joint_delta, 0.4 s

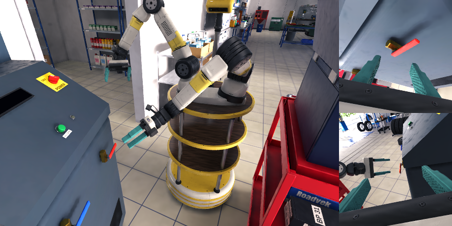R joints 109 20 21 119 59 79 35, 306 -513 1064, 89 32 -34, 33 -94 -2, 110. L joints -16 64 31 110 6 -48 70, 599 -340 879, 63 -66 -42, -53 3 -85, 63. Camera 1187 -23 1405, -85 -19 -50, -22 97 1

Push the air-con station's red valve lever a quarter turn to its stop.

L491519506493490494502500
